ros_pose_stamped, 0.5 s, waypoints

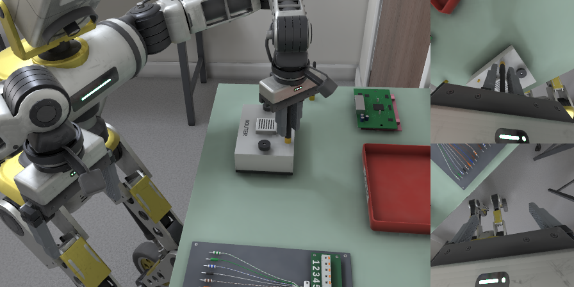R 301 -221 213, 0 0 -100, 0 -100 0, 110. L 394 223 100, 0 0 -100, -42 -91 0, 23. Base. Camera 733 -459 725, -46 60 -66, 82 56 -7
right_pose: {position: {x: 0.3010, y: -0.2211, z: 0.2126}, orientation: {x: -1.000, y: 0.000, z: 0.000, w: 0.000}}
right_gripper: {position: 0.1100}
left_pose: {position: {x: 0.3935, y: 0.2233, z: 0.0997}, orientation: {x: 0.976, y: -0.217, z: 0.001, w: 0.001}}
left_gripper: {position: 0.0225}
base: {forward: 0.0000, left: 0.0000, turn_left: 0.000}

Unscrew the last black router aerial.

right_pose: {position: {x: 0.3010, y: -0.2210, z: 0.2126}, orientation: {x: -1.000, y: 0.000, z: 0.000, w: 0.000}}
left_pose: {position: {x: 0.3936, y: 0.2236, z: 0.0995}, orientation: {x: 0.977, y: -0.215, z: 0.001, w: 0.001}}
left_gripper: {position: 0.0085}
base: {forward: 0.0000, left: -0.0001, turn_left: 0.000}
